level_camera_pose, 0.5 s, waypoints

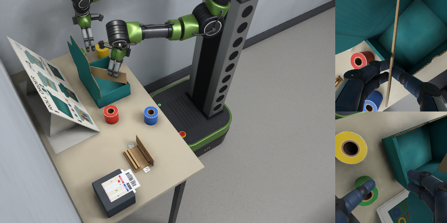R -292 1027 1068, 13 91 -40, 28 -42 -86, 53, tips 0 -36 145, 12 35 147, -12 35 147. L -160 1006 890, -21 96 -20, 26 25 93, 0, tips 0 7 144, 12 -7 146, -12 -7 146. Base. Camera 1152, 5 82 57, 100 -6 0
R427757517513591460528458414053t500500500i500500500m500500500 L460751473479596480526525593000t500500500i500500500m500500500 B500500500

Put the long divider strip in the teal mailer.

Ri500500499m500500499 L449754477465594503577526559000t500487494i500513494m500513494
